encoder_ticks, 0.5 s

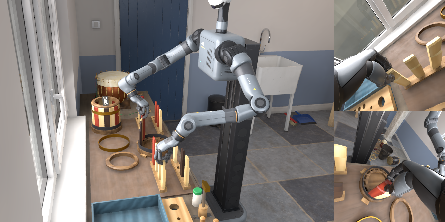R joints 45 31 -53 81 91 -89 -93, 485 -59 210, -1 0 -100, -77 64 1, 5, tips 16 36 123, 25 59 124, 6 57 125, -13 42 57. L joints -17 48 -9 108 31 -44 20, 471 410 180, 1 0 -100, -100 1 -1, 7, tips 17 -35 123, 25 -59 124, 6 -58 124, -13 -40 66. Torso joints 836. Base. Camera 794 1618 980, -24 -89 -40, -97 25 3
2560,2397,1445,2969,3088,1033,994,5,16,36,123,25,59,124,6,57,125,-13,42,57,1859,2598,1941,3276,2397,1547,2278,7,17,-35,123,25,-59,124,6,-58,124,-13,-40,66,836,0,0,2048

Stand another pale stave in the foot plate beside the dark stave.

2555,2381,1436,2939,3076,1046,974,0,22,73,104,24,42,117,6,38,114,-13,41,58,1860,2598,1941,3275,2397,1548,2277,0,22,-69,106,23,-40,116,6,-41,115,-13,-40,61,836,0,0,2048
